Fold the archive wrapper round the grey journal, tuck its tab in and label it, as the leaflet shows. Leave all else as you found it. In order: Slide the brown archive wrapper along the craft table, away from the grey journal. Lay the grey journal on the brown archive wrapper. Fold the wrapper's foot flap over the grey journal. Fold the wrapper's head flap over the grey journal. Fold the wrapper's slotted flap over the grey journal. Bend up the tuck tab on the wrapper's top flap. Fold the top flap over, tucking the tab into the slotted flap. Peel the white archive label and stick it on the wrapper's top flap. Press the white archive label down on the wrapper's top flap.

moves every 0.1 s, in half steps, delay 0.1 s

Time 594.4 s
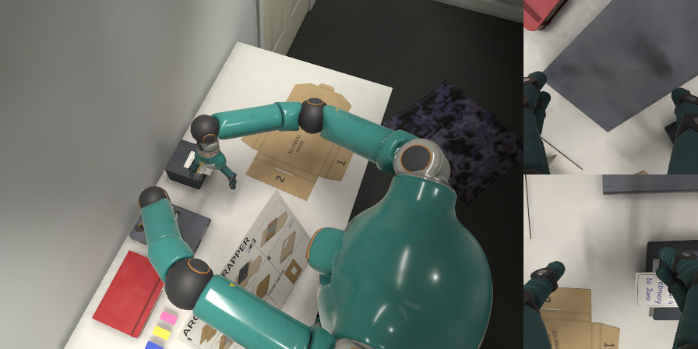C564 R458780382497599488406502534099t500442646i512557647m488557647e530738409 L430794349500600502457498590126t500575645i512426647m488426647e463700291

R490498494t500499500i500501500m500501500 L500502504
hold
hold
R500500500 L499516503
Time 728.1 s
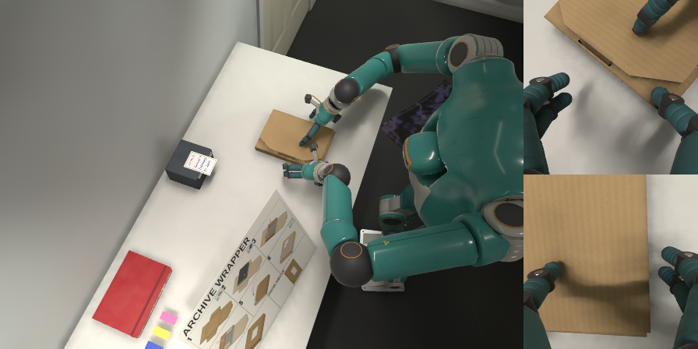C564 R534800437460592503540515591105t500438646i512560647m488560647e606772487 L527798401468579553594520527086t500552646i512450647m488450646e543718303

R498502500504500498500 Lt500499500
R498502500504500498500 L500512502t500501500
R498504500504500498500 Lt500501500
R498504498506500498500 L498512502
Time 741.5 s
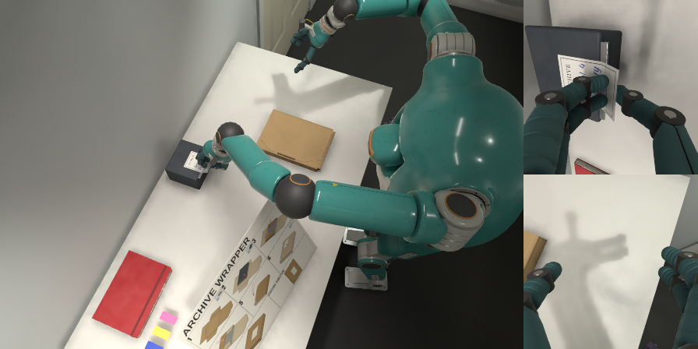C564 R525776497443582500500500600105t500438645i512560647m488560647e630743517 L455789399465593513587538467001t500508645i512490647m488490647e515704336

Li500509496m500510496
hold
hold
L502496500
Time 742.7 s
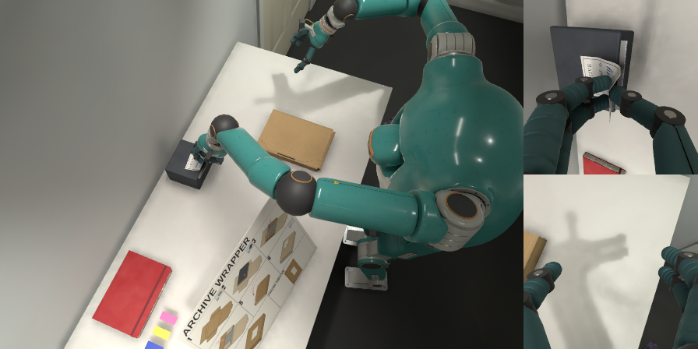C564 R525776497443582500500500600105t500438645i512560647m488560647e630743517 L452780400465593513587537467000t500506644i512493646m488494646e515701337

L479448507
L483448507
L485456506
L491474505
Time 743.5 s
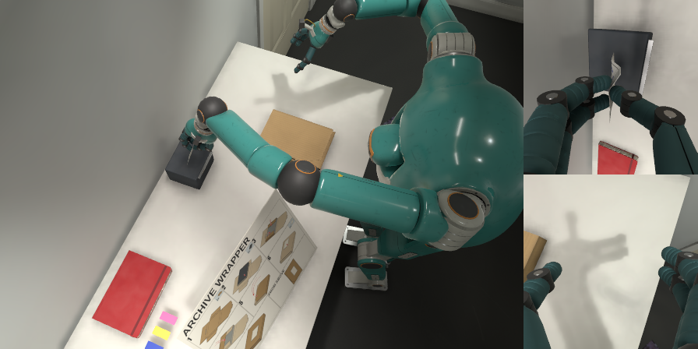C564 R525776497443582500500500600105t500438645i512560647m488560647e630743517 L446766402465593513587537467000t500507644i512493646m488494646e517698341

L526502514501500504500
L552506524503500508500
L572510532503502508500e506460489
L578510535503502508500e510460500
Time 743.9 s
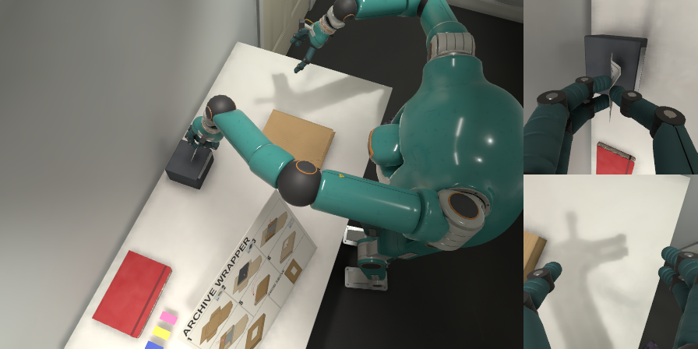C564 R525776497443582500500500600105t500438645i512560647m488560647e630743517 L452766405462591514586540468000t500507644i512493646m488494646e517694339

L583510540503502508500e512464510
L585514540503502506500e511470517
L591514543503502506500e514472526
L593512542503502506500e517474534
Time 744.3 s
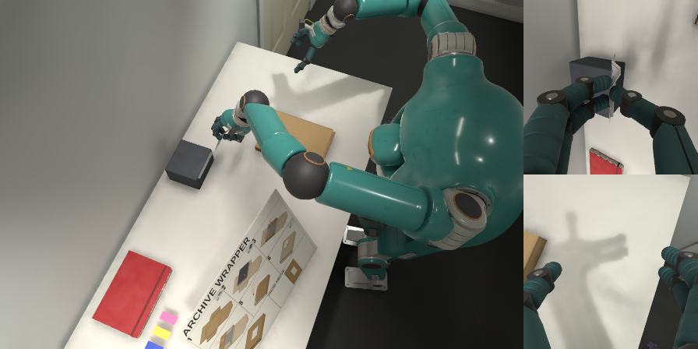C564 R525776497443582500500500600105t500438645i512560647m488560647e630743516 L470769413457589517583546467000t500507644i512493646m488494646e519686340

L591508543503500508500
L591516543503500506500
L594514544503502506500i500505498
L594512544503502508500
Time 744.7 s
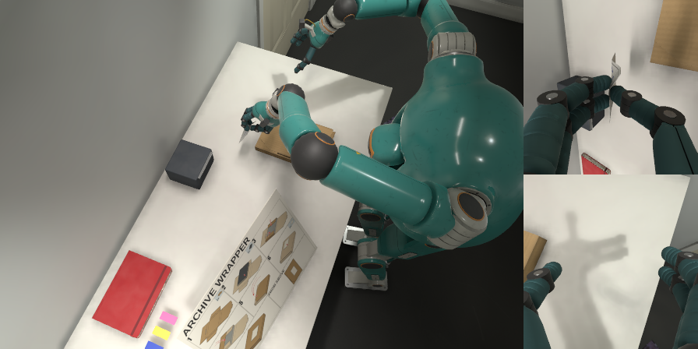C564 R525776497443582500500500600105t500438645i512560647m488560647e630742516 L490772423453586519580551467000t500507644i512493646m488494646e523681349

L591512541503502508500
L587512539503502506500
L585512540503500506500
L581510538503500508500
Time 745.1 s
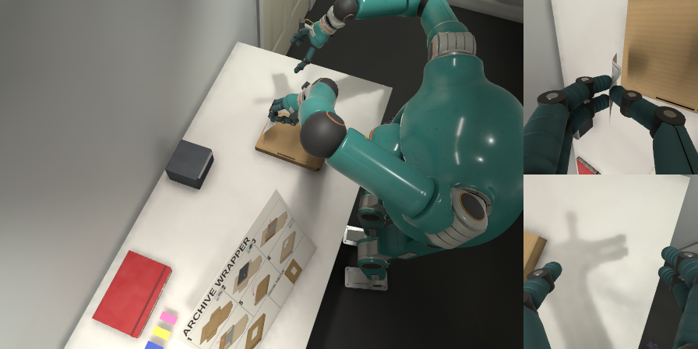C564 R525776497443582500500500600105t500438645i512560647m488560647e630742516 L510774432448583522576556467000t500507644i512493646m488494646e528681361

L572510534503502508500
L561508527503502508500
L535504515503502504500
hold
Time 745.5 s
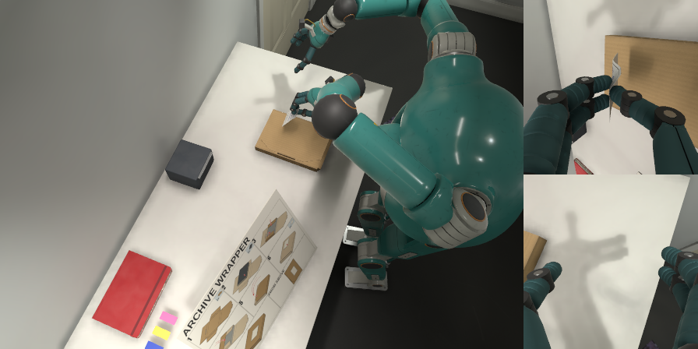C564 R525776497443582500500500600105t500438645i512560647m488560647e630742516 L526776440444579524572561468000t500507644i512493646m488494646e535683372

L500500500
hold
L497504496
L488516486500498500500
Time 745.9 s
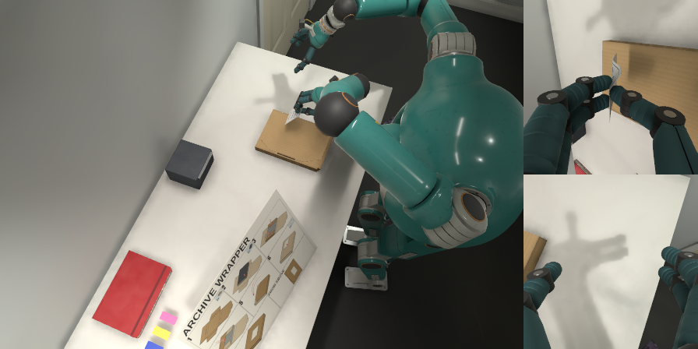C564 R525776497443582500500500600105t500438645i512560647m488560647e630742516 L527776440444579525572562468000t500507644i512493646m488494646e536683373

L478528473
L471536466
L473538466500498500500e484516486
L484534474
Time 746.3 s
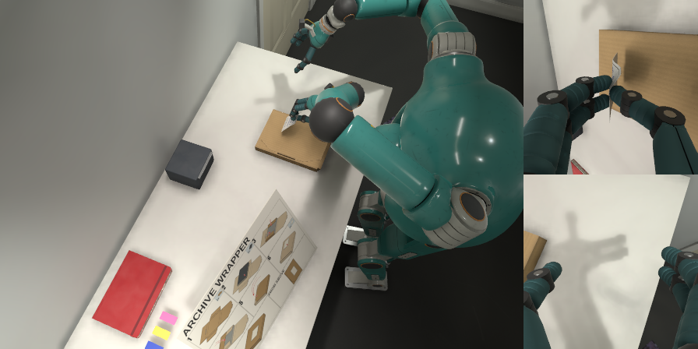C564 R525776497443582500500500600105t500438645i512560647m488560647e630742516 L523781435443579524572562469000t500507644i512493646m488494646e533686370

L498528484
L511522490
L521520489
L525522490
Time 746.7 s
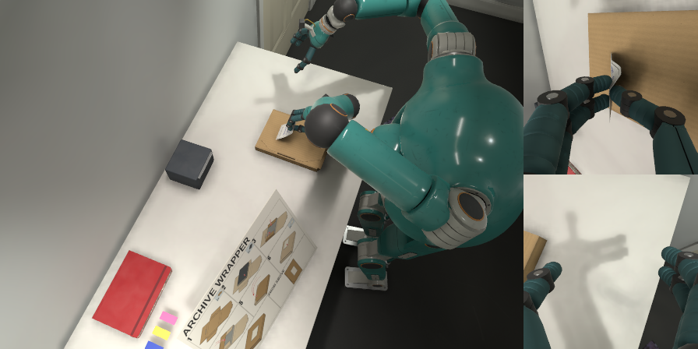C564 R525776497443582500500500600105t500438645i512560647m488560647e630742516 L522788431443579524573562469000t500507644i512493646m488494646e531689370

L523526490
L519526493
L515522494
L510520497497500494500
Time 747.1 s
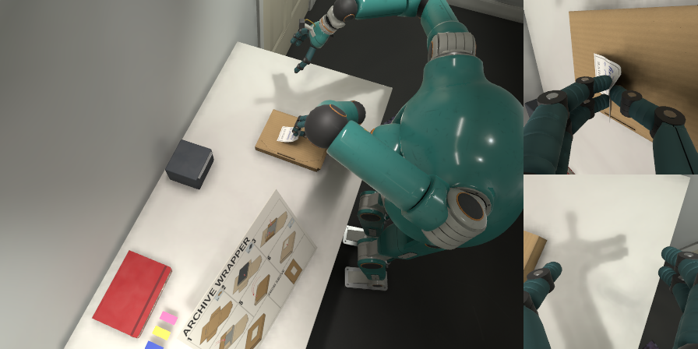C564 R525776497443582500500500600105t500438645i512560647m488560647e630742516 L527793429443579524572562469000t500507644i512493646m488494646e532693372

L506516497494500489500t500497499i500504498m500503499
L500508500493500481500t500499500i500501500m500501500
L498502500490498475500t500501500i500499500m500499500
L498500500488500472500t500502500i500498500m500498500
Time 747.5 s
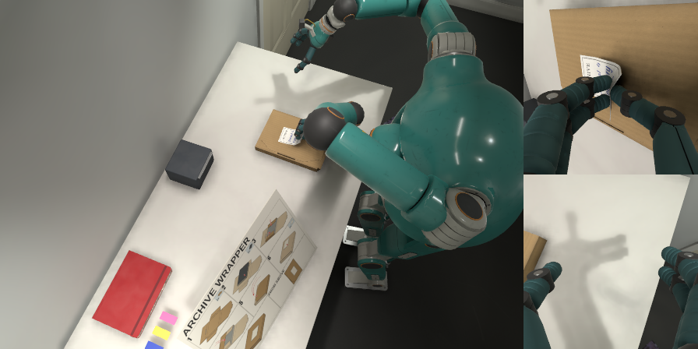C564 R525776497443582500500500600105t500438645i512560647m488560647e630742516 L528797428450584521577554467000t500507644i512493646m488493646e531695371

L496500501487500468500t500500499i500500499m500500499
L494500501487500466500t500501500i500499500m500499500
L494500503487500466500t500504500i500496500m500496500
L492502503485500466500t500510501i500491501m500491501
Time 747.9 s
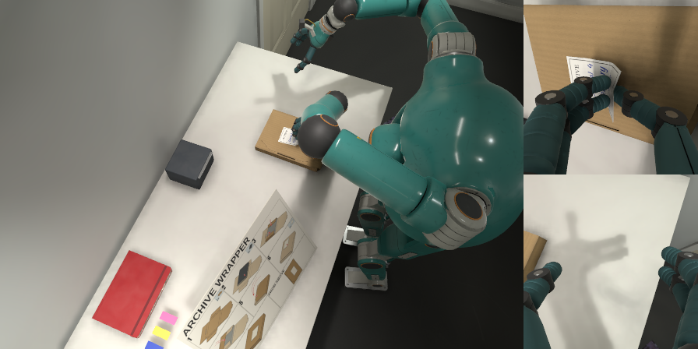C564 R525776497443582500500500600105t500438645i512560647m488560647e630742516 L528797429471595512588531464000t500508644i512492646m488492646e527695366

L492506501485502468500t500508501i500495501m500495501
L494510501487502470500t500512501i500493501m500493501
L496512501490500473500t500510500m500495500
L498512500490500475500t500509500i500495500m500495500
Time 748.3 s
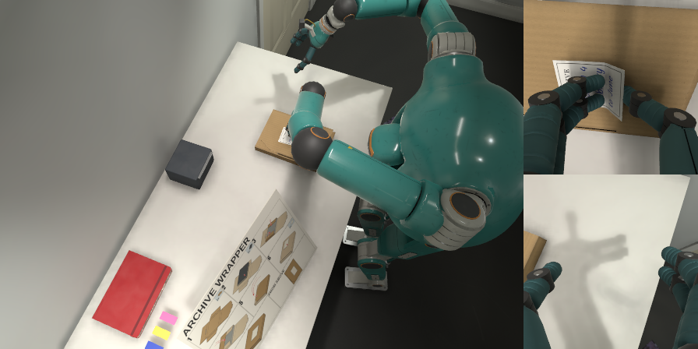C564 R525776497443582500500500600105t500438645i512560647m488560647e630742516 L527798429496600502592505461015t500518645i512485647m488486647e524703363

L498512500490500477500t500506500
L500506500494500487500m500498500
Lt500499500i500502500m500502500
Lt500493498i500505499m500505499
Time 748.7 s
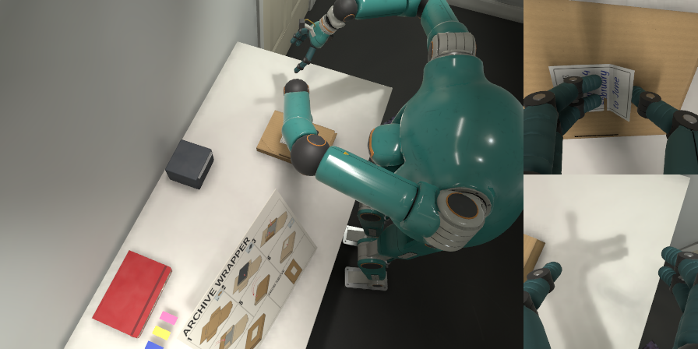C564 R525776497443582500500500600105t500438645i512560647m488560647e630742516 L527800429511599496592488462027t500526645i512482646m488483646e525710364

L502506500t500488497i500508498m500508498
hold
hold
L502504500t500499500i500499500m500499500
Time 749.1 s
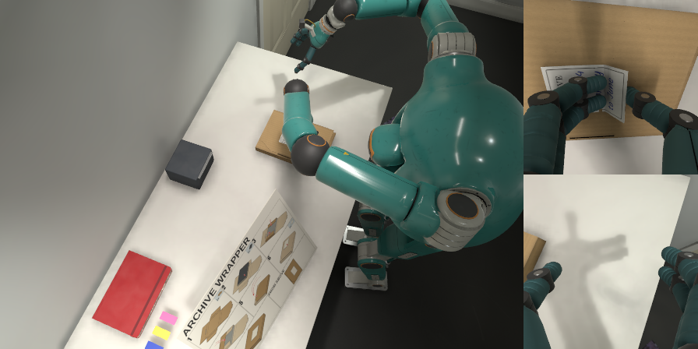C564 R525776497443582500500500600105t500438645i512560647m488560647e630742516 L527800429511599495592488462012t500518643i512489644m488489644e525711364

L504506497t500504502i500493502m500492502
L506506497t500509503i500487502m500486502
L508506497t500508503
L508504497t500513502i500482503m500481503
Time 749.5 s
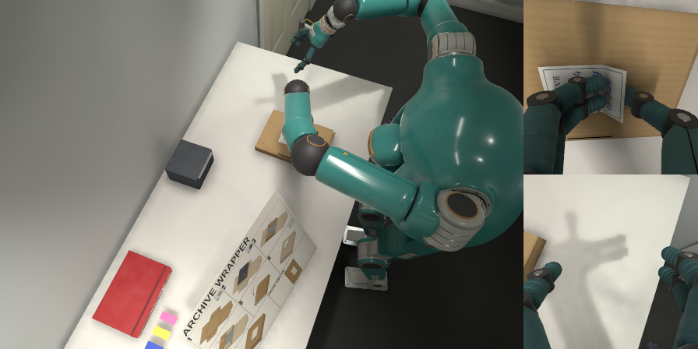C564 R525776497443582500500500600105t500438645i512560647m488560647e630742516 L528801429511599496592488462014t500518644i512487644m488488644e525711364

L506504497t500506501m500484504
L504506497t500507500i500479503m500479503
L502508498t500502500i500481503m500481503
L502508498t500505499i500477502m500476502
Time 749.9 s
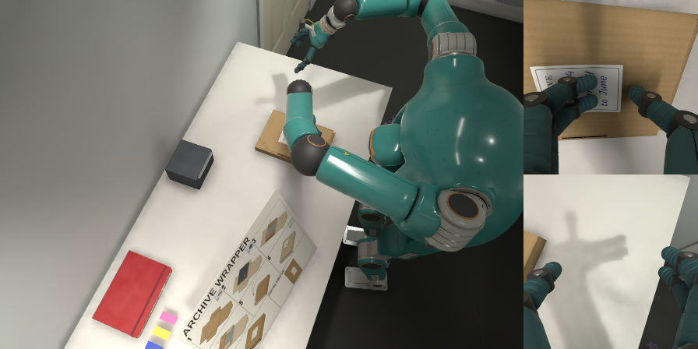C564 R525776497443582500500500600105t500438645i512560647m488560647e630742516 L530800428511599495592488462034t500528646i512477645m488478645e524710364

L502510498i500480502m500479502
L502510498t500506500i500478501m500477501
L500510498i500481501m500479501
L498512498i500483501
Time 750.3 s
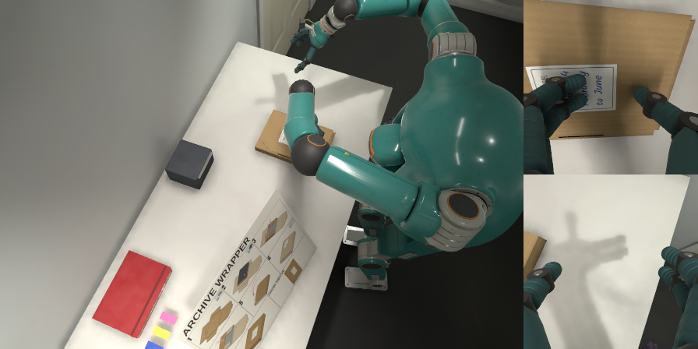C564 R525776497443582500500500600105t500438645i512560647m488560647e630742516 L531799428511599496592488462052t500534645i512465646m488465645e524709363

Lm500486501
Li500490502m500489502
Li500491502m500491502
L493510497t500504500i500488501m500487501
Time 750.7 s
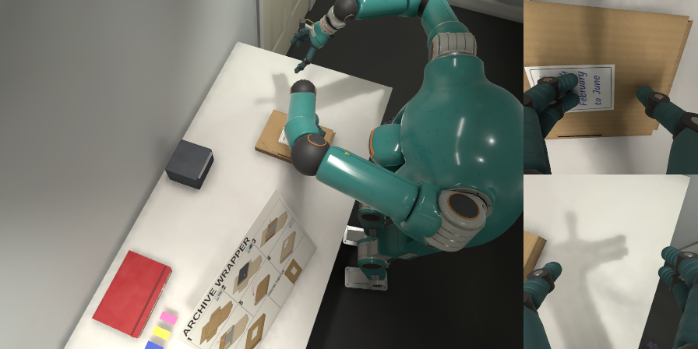C564 R525776497443582500500500600105t500438645i512560647m488560647e630742516 L531799428510599496592489462061t500536646i512458646m488458646e524708363

L488496498500500502500
L480480501501500506500i500490500m500489500
L479476505503500506500i500502500m500501500
L481484507503500506500t500498500i500501500m500501500
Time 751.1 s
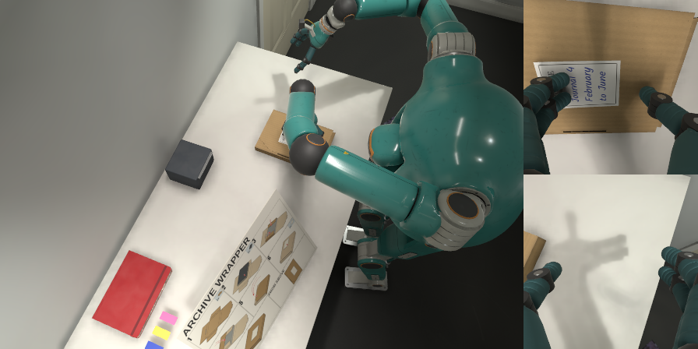C564 R525776497443582500500500600105t500438645i512560647m488560647e630742517 L529797428508600497592492462075t500540646i512448647m488448647e524706362

L481494507503500506500i500510500m500510500
L479498509503500506500t500496500i500510500m500510500
L481502509501500506500i500511500m500510500
L489504506501500504500t500495500i500511500m500511500
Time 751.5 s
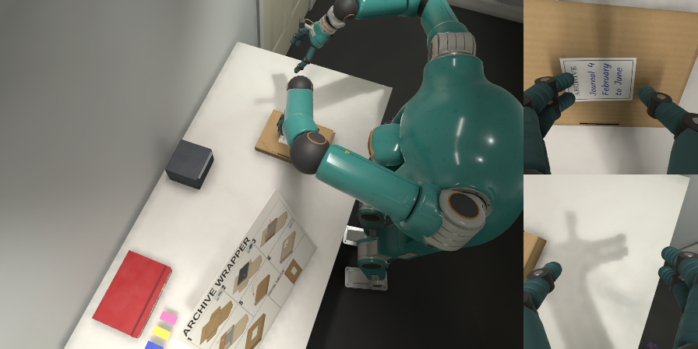C564 R525776497443582500500500600105t500438645i512560647m488560647e630742517 L524795429503600499592497462065t500538646i512456647m488455647e524705362

L492510503503500504500t500498499i500501499m500501499
L494518501t500493499i500503499m500503499
L498522500500500502500t500497500i500506500m500505500
L500520500i500505500m500505500
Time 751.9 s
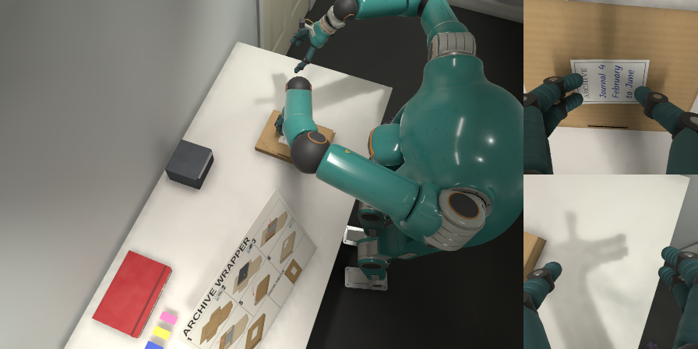C564 R525776497443582500500500600105t500438645i512560647m488560647e630742516 L522797430501600500592500462054t500533645i512463647m488462647e524706363

L500516500i500505500m500505500
L500514500t500499500i500501500m500501500
Lt500495500i500503500m500503500
L502508500t500492498i500506499m500505499
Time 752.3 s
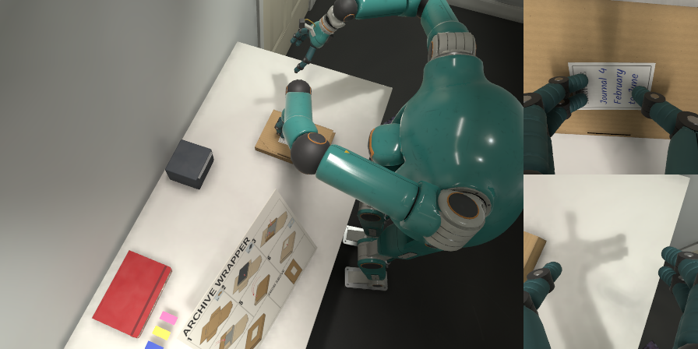C564 R525775497443582500500500600105t500438645i512560647m488560647e630742516 L522800430500600500592500462046t500531645i512469646m488467646e524708364

Lt500488497i500509498m500508498
Lt500492498i500508499m500507499
Lt500498500i500505500
L504508499t500503501i500500501m500501501
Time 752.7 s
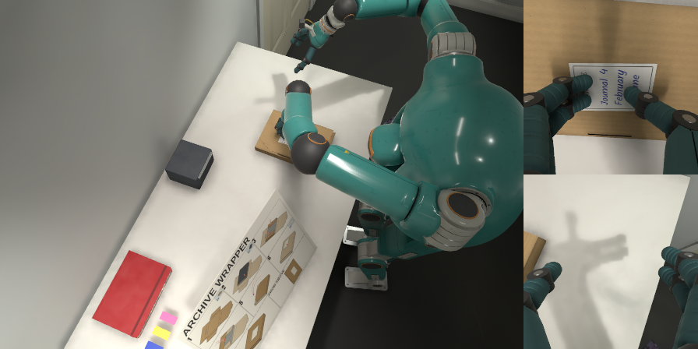C564 R525776497443582500500500600105t500438645i512560647m488560647e630742516 L522801431499600500592501462031t500521643i512474645m488472645e524709364

L504512499t500508502i500497501m500498501
Lt500514502i500490501m500491501
L502512500t500515502i500489501m500490501
Lt500516502i500488501m500489501
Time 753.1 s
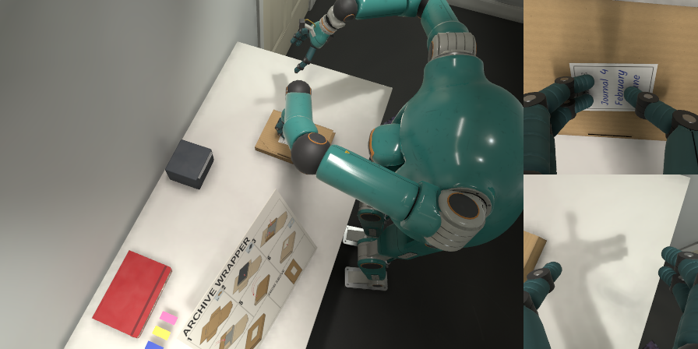C564 R525776497443582500500500600105t500438645i512560647m488560647e630742516 L522800431499600500592501462033t500524644i512474645m488473645e525709364

Lt500515502i500489502m500490502
Lt500514502i500491502
L504514497t500515502i500489502m500490502
Lt500512501i500489501m500490501
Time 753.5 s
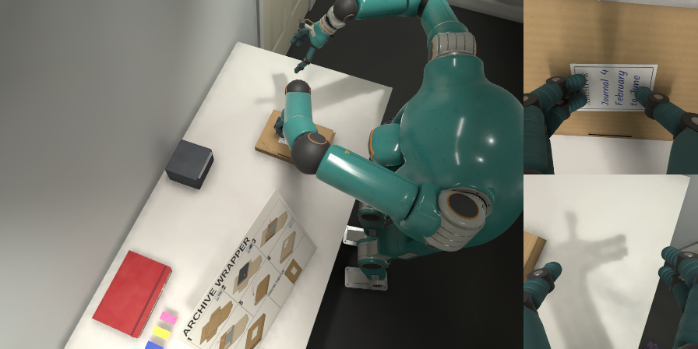C564 R525776497443582500500500600105t500438645i512560647m488560647e630742516 L522800431500600500592500462053t500536645i512466646m488466646e525709364

Lt500510501i500489501m500490501
Lm500491500
Lt500499500i500501500m500500501
L502516498t500492499i500507499m500507499
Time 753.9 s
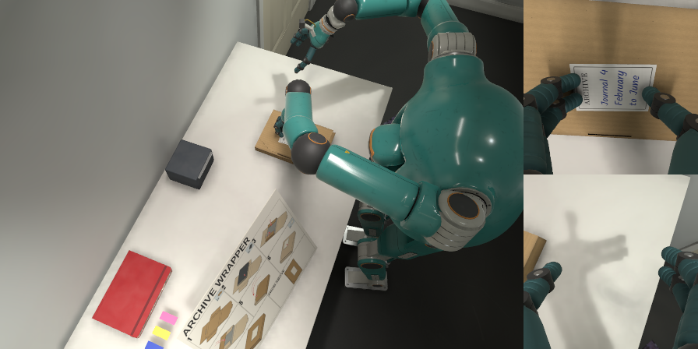C564 R525776497443582500500500600105t500438645i512560647m488560647e630742516 L522800431500600500592501462065t500543646i512460647m488460646e525709364

L502516498t500487498i500511499m500512499
L504512497i500508499m500510499
L506496497t500491499i500503500m500505500e500488502
L510480498t500497500i500500501m500501500
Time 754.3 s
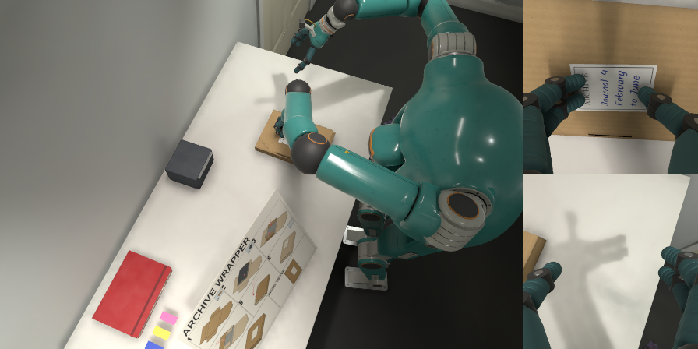C564 R525776497443582500500500600105t500438645i512560647m488560647e630742516 L522800431500600500592500462052t500535644i512467646m488466646e525709364

L516472498502500502500t500503501i500497501m500497501
L527476492503500506500t500505501i500497501m500496501
L538486484503500508500t500513501i500489500m500489501
L546492481503500508500t500505501i500496500m500496500
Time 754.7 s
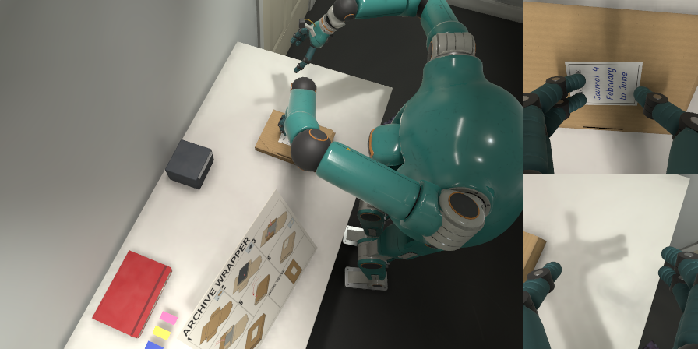C564 R525775497443582500500500600105t500438645i512560647m488560647e630742517 L525796430498600501592503462052t500534645i512465647m488465646e524703363

L543498479503500506500t500510500i500490500m500490500
L542502482503500506500t500504500i500496500m500497500
L540510484503500508500t500510500i500490500m500491500
L538514486503500508500t500504500i500497500m500497500
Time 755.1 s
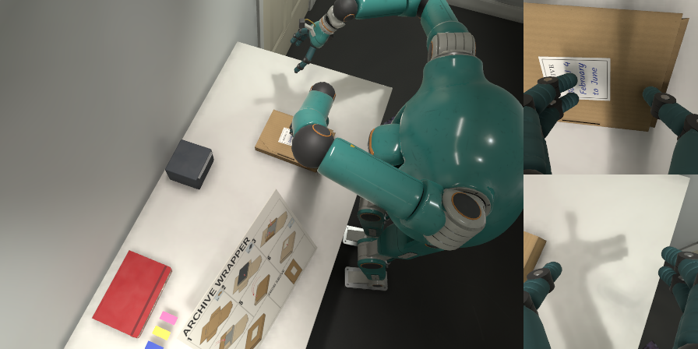C564 R525776497443582500500500600105t500438645i512560647m488560647e630742517 L535795426492600504592509462071t500544645i512456647m488456647e525696362

L529518490501500506500t500508500i500492500m500492500
L519518491501500506500t500503500i500497500m500496500
L509520495t500504500i500495500m500495500
L504520499t500503500m500497500
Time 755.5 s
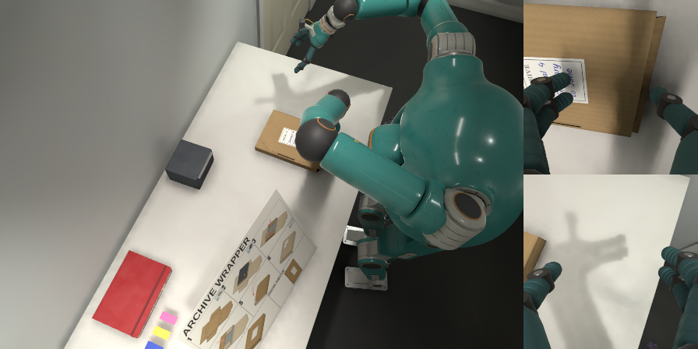C564 R525776497443582500500500600105t500438645i512560647m488560647e630742517 L541798423486599505591515462085t500552646i512450647m488450647e526695365

L502522500
L500518500t500499500i500501500m500501500
L498510500e503500506
L496506501500500502500t500496500i500503500m500503500e505496505
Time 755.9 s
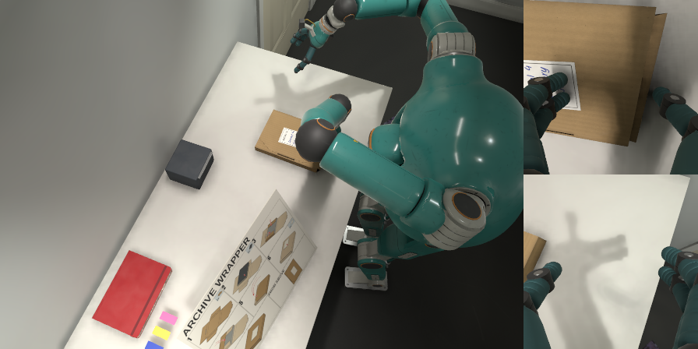C564 R525776497443582500500500600105t500438645i512560647m488560647e630742517 L541802423486599505591515462089t500554646i512448647m488448647e527698366

L496506503500500502500t500496500i500502500m500501500
L494504503t500493500i500504500m500504500
L494504501500502500500t500490500i500506500m500506500
L492504503500502502500t500492500m500505500
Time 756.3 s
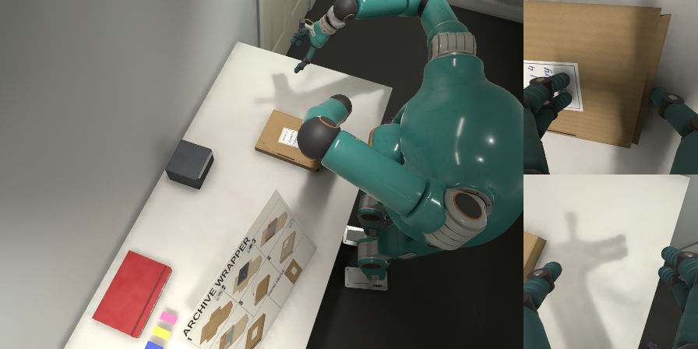C564 R525776497443582500500500600105t500438645i512560647m488560647e630742516 L541802423484599506591517462083t500550645i512450646m488450646e528697367

L494504503t500492500i500506501m500505501
L494504503500500500500t500497500i500502501m500502501
L492504503500500500500t500495500i500503501m500503501
L492504503500500502500t500498500i500501500m500501500
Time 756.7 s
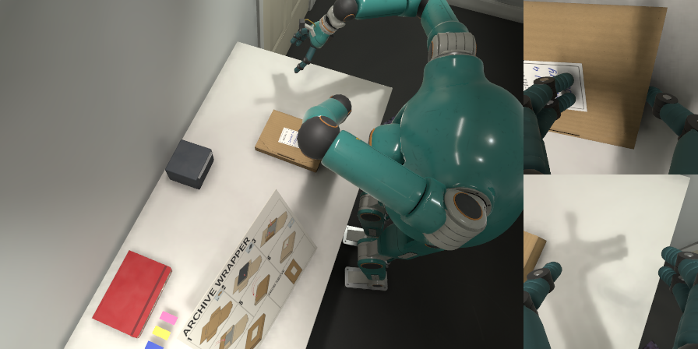C564 R525776497443582500500500600105t500438645i512560647m488560647e630742516 L540802424483598507591519462073t500545646i512454647m488454647e528697367

L492504503t500495500i500502500m500502500
L494504501500500500500i500503500m500503500
Lt500488498i500510499m500510499
Lt500488499
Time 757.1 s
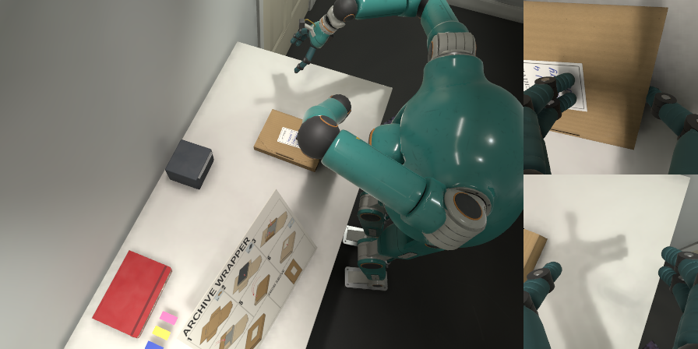C564 R525776497443582500500500600105t500438645i512560647m488560647e630742516 L539802424481598507590520462072t500544646i512455647m488455647e528697367

L494504501500500500500t500488499i500510500m500510500
L498504500t500488499i500510500m500510500
hold
L500504498t500492499i500506500m500506500
